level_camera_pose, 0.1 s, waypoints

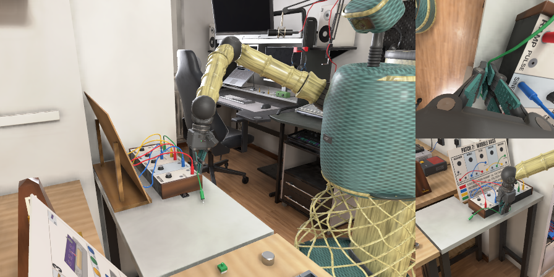R -47 447 1000, -14 99 -6, -89 -15 -43, 3. Base. Camera 471, 0 31 95, 100 1 0
R488612500486599494411485457003 B500500500

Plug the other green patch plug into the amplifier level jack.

R490612497487599494411485457000
